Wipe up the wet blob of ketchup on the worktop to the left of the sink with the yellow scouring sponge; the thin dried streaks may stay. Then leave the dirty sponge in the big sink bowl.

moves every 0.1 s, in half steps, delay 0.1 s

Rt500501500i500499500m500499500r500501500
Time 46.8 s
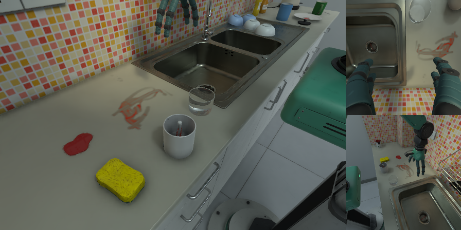C542 R506549414500600500434500425126t518426647i518574647m482574647r482426647e555445375

R497502490t500512500i500488500m500488500r500512500
R494506476
R486510452t500510499i500490499m500490499r500510499
R478516428500498500500t500506499i500490499m500490499r500510499
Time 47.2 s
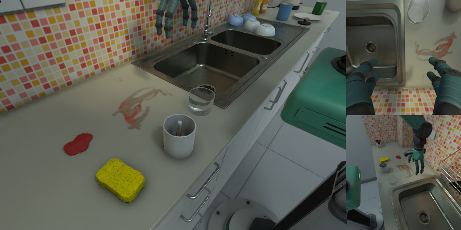C542 R505550410500600500434500425107t518438647i518561647m482561647r482439647e555444373

R471520406500496500500t500506500i500489500m500489500r500511500
R468524392t500506500i500495500m500495500r500505500
R466524385500496500500t500506500i500496500m500496500r500504500
R465526382499496502500t500499500i500493500m500493500r500507500
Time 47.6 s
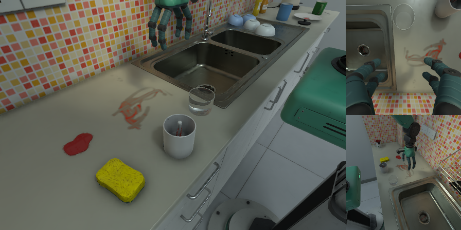C542 R500554393500600500435500424091t518445646i518553647m482553647r482447647e552443366

R464526384499496502500t500511501i500475498m500475498r500525498
R464526384499496502500t500503500i500499500m500499500r500501500
R466526385500494500500i500507500m500507500r500493500
R467526383
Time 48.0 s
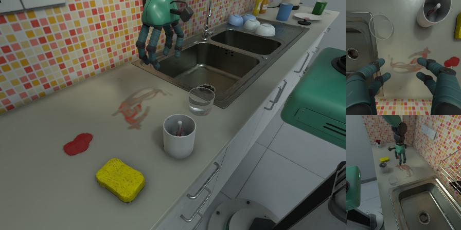C542 R493559371499600501438500422074t518451647i518541647m482541647r482458647e547444356

R465526382500496500500t500499500
R465526382499496502500
R465526382499494502500
R465526382499494502500
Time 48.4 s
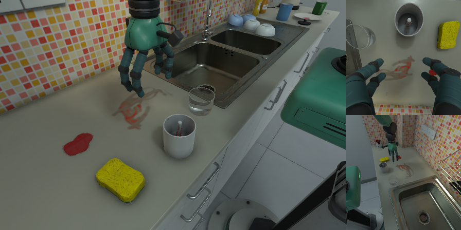C542 R487564349499600501440501420085t518449647i518550646m482550646r482450646e541446344

R464526384
R464526384499496502500
R464530384499496502500
R466536387500494500500
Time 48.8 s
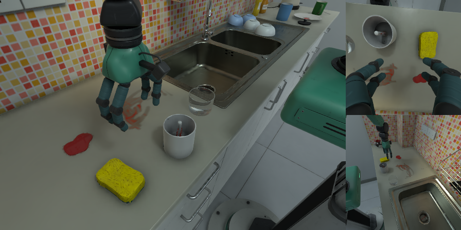C542 R480569324498600502443500418085t518450647i518550646m482550646r482450646e534453329

R471550401
R476562421
R487562450497498501500
R492552476
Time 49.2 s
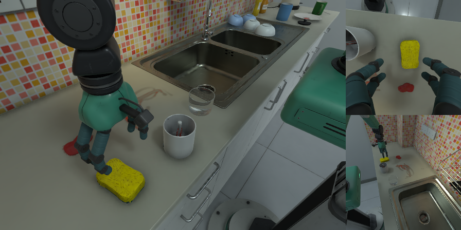C542 R475579309499600502444501417085t518450647i518550646m482550646r482450646e529461320

R496532492
R500516500
hold
hold
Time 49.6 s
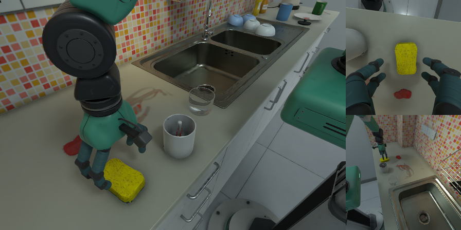C542 R475584307499600501445500417085t518450647i518550646m482550646r482450646e525466318

hold
hold
R498502499
R496512494500498500500
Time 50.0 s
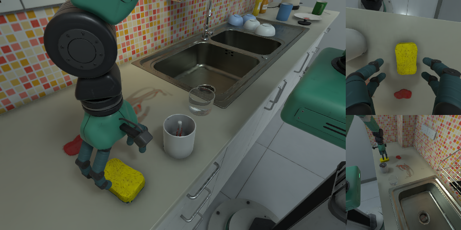C542 R475584307498600501445500417085t518450647i518550646m482550646r482450646e525466318

R491526490500496500500
R491546490
R492558493500496500500
R495556496
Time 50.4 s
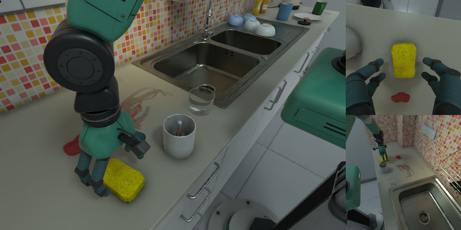C542 R473592305499600501447500415085t518450647i518550646m482550646r482450646e522471317

R499542497
R501522498
R500508500
hold
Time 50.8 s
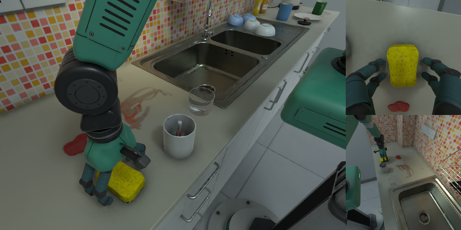C542 R473597305498600501447500415085t518450647i518550646m482550646r482450646e520475316

hold
Rt500521500i500483500m500483500r500517500
Rt500526500i500484501m500484501r500516501
Ri500485500m500485500r500515500
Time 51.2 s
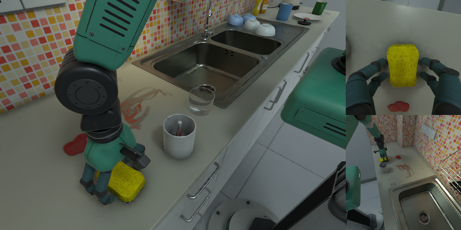C542 R473597305498600501447500415065t518461647i518542647m482542647r482458647e520475316

Ri500487500m500487500r500513500
Ri500486500m500486500r500513500
Ri500486499m500487499r500513499
Ri500488499m500489499
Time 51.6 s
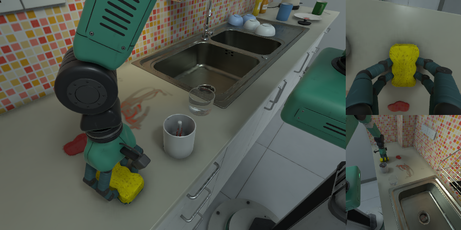C542 R473597305498600501447500415045t518471648i518533648m482531648r482469648e520475316

hold
hold
Rr500507499
hold
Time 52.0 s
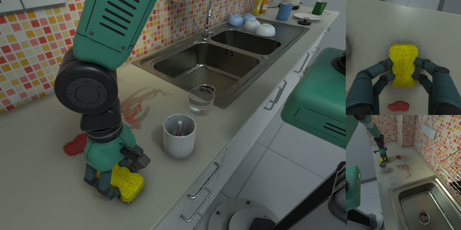C542 R473597305498600501447500415042t518471648i518529648m482528648r482472648e520475316

hold
R495486502500496500500
R487472506500492500500
R461458518500482500500
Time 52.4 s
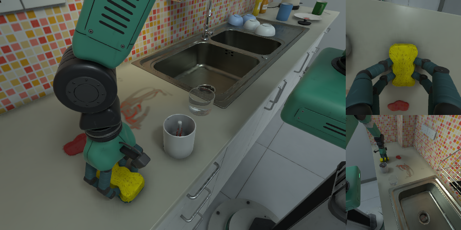C542 R473596305498600501448500414041t518471648i518529648m482527648r482472648e520475316

R435458531500470500500
R408470545500462500500
R394488550500458500500
R389500552502458501500
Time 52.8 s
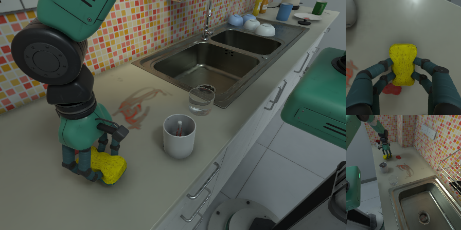C542 R460589311498600500466500406041t518471648i518528648m482527648r482472648e518476320

R391504551502458501500
R410522541500462500500
R430542532499466502500
R456552520499476502500
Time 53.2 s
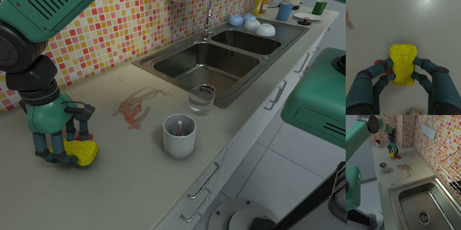C542 R441591320499600500492500400041t518471648i518528648m482527648r482473648e510494326

R477544511
R492526504
Ri500493499
hold
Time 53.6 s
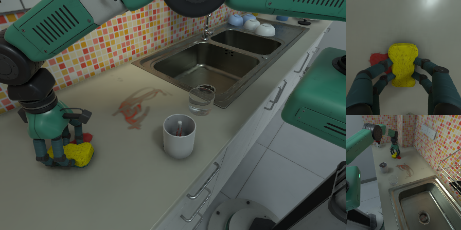C542 R437598322498600500500500400041t518471647i518528648m482527648r482472648e507506328

hold
hold
hold
hold
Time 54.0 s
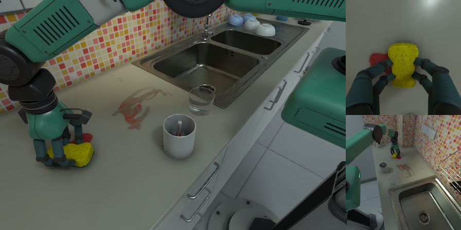C542 R437598322498600500500500400041t518471647i518528648m482527648r482472648e507507328

R499506508
R499506521
R499506536
R501506549
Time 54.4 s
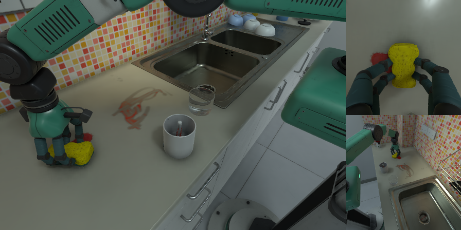C542 R436598324498600500500500400041t518472647i518529648m482528648r482473648e507507329

R503506555
R503506555
R502504552
R500500547
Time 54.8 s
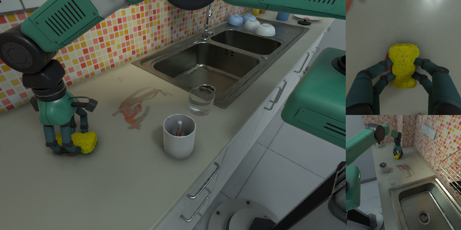C542 R437598333498600500500500400041t518472647i518529648m482528648r482473648e507506334

R500482539
R501462537
R502464552
R502484569
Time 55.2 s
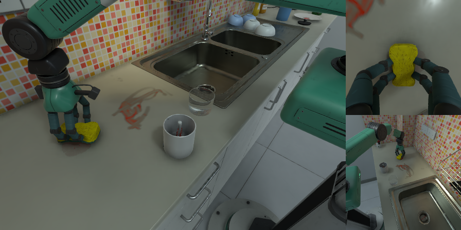C542 R437594341498600500500500400041t518472647i518528648m482527648r482473648e508503339

R500520556
R498542527
R500538494
R500518477
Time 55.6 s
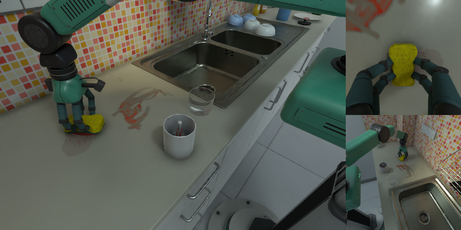C542 R437598349498600500499500400040t518472647i518528648m482527648r482472648e507506344

R501508462
R499508451
R500506444
R501506447
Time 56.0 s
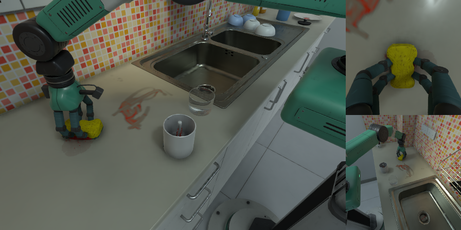C542 R437598342498600500499500400040t518471647i518527648m482526648r482472648e507505340

R501506447
R501506447
R500506449
R500502453
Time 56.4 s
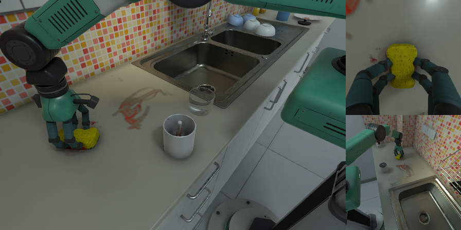C542 R437598334498600500499500400040t518471647i518527648m482526648r482472648e507505336

R500482461
R499462463
R493464450
R487484438
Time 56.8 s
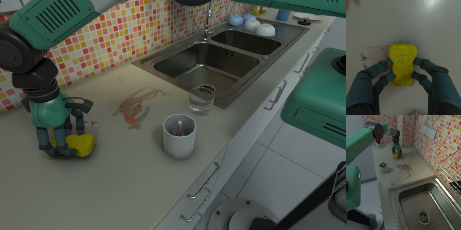C542 R436594327498600500499500400040t518471647i518528648m482527648r482472648e508504331

R485520448
R492544476
R498538510
R501518532
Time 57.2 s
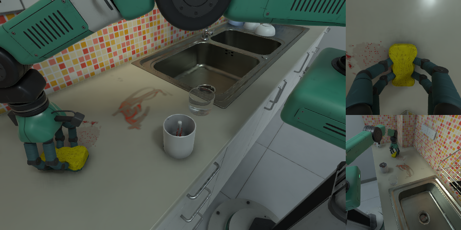C542 R435598319498600500499500400040t518471647i518528648m482527648r482472648e507511327

R501510549
R502508563
R501506571
R502506574
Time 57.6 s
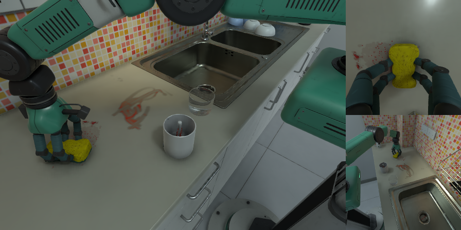C542 R435598327498600500499500400041t518472647i518529648m482528648r482473648e507510331

R501506571
R502506569
R503506567
R501502560
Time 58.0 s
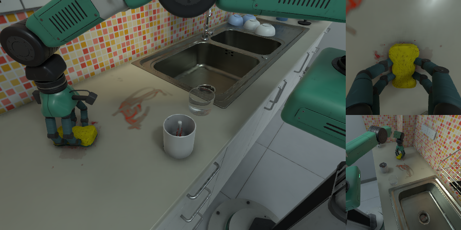C542 R435598341498600499499499400041t518472647i518529648m482528648r482473648e507509340

R501482549
R504464542
R518464556
R531484571
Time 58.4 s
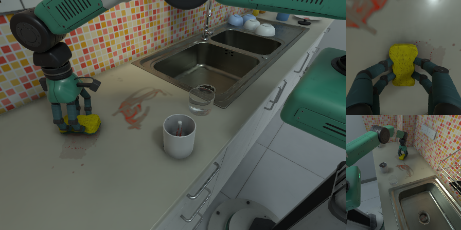C542 R435594349498600500499500400040t518472647i518528648m482527648r482473648e507507343

R529518560
R514542526
R502538488
R499518468
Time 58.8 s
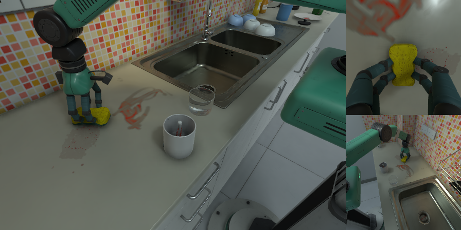C542 R439597358498600500499500400040t518472647i518528648m482527648r482473648e509502349

R500508449
R499508435
R500506427
R500506425
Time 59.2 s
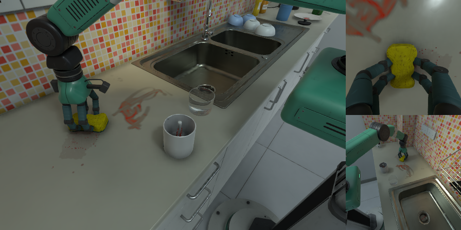C542 R439598349498600500499500400040t518471647i518527648m482526648r482472648e508502345

R500506425
R500506427
R500506427
R500506427
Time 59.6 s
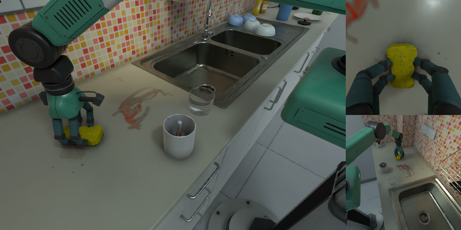C542 R439598336498600500499500400040t518471647i518527648m482526648r482472648e508502337

R500506432
R500500436
R500480449
R497462456
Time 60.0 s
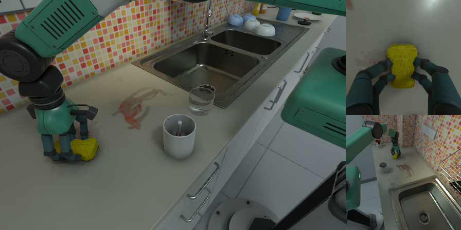C542 R439598324498600500499500400040t518471647i518527648m482526648r482472648e508502330

R487464444
R481484427
R483522438
R492544471
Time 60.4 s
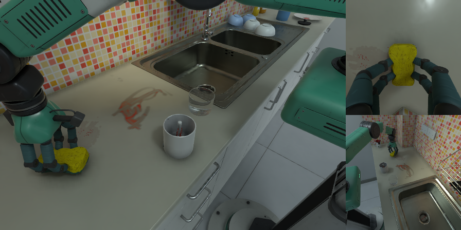C542 R437593313498600500499500400040t518471647i518527648m482527648r482472648e508503324

R499538515
R500516539
R501508560
R500508579
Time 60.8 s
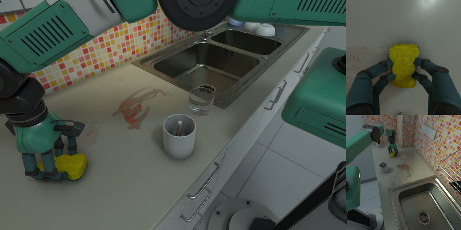C542 R436598315498600500499500400041t518472647i518529648m482527648r482473648e508509323

R502506586
R503506589
R501504582
R502502574
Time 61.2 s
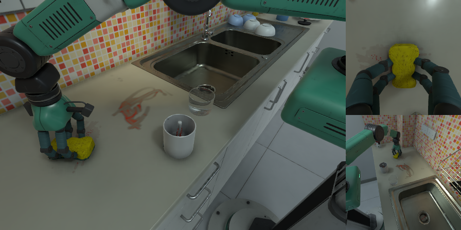C542 R436598331498600499499499400041t518472647i518529648m482528648r482473648e507506334

R502484556
R501462537
R499444519
R501440509
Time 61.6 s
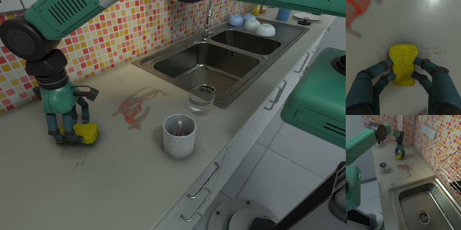C542 R436592339498600500499500400040t518472647i518528648m482527648r482473648e508502338

R501458503
hold
hold
hold
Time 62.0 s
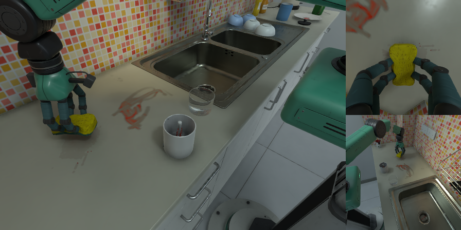C542 R436587339498600500499500400040t518472647i518528648m482527648r482473648e509498338

hold
R503506520
R506514541
R509526557
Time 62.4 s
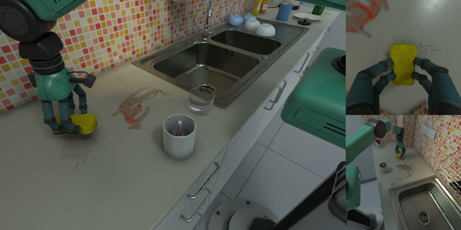C542 R436588341498600500499500400040t518472647i518528648m482527648r482473648e509499339

R508536552
R506550534
R501556513
R500542489
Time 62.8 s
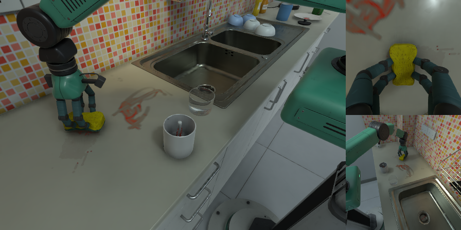C542 R438595350498600500499500400040t518472647i518528648m482527648r482473648e508501344

R500518472
R500508455
R500508442
R500506436
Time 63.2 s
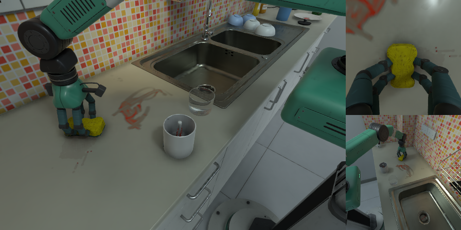C542 R437598344498600500499500400040t518471647i518527648m482526648r482472648e508504341

R501506434
R499504435
R499504435
R501504441
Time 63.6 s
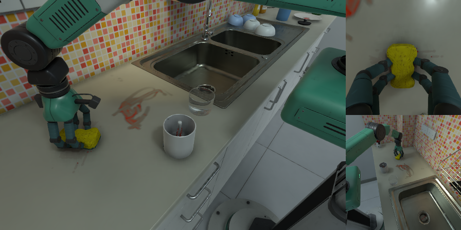C542 R437598332498600500499500400040t518471647i518527648m482526648r482472648e507504334

R501502445
R502484456
R501462468
R501444481
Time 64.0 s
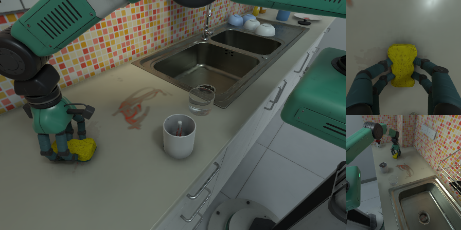C542 R438596325498600500499500400040t518471647i518527648m482526648r482472648e508504330

R501440492
R501458496
hold
hold
